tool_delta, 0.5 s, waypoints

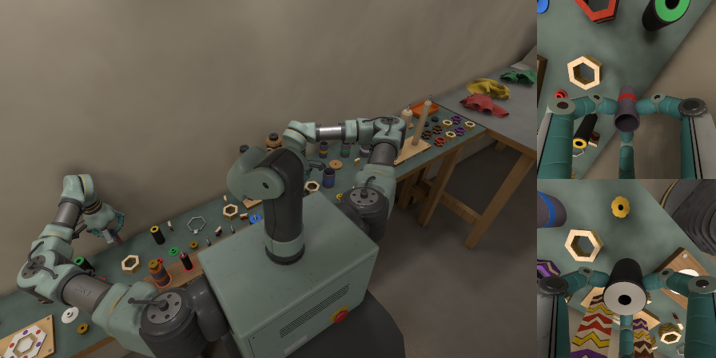R 52 826 814, 0 100 0, -76 0 -65, 45, tips 0 -32 136, 26 14 132, -26 15 132. L -592 827 615, 0 100 1, -100 0 -1, 24, tips 0 21 132, 17 -10 132, -18 -10 131. Base. Camera 924, -5 69 72, 100 7 0

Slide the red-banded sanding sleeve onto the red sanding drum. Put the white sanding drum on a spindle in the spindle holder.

R514565402500500500485t500506497i492497497m507496497 L537390439500500500485t500495497i492504496m508504496 B500500500
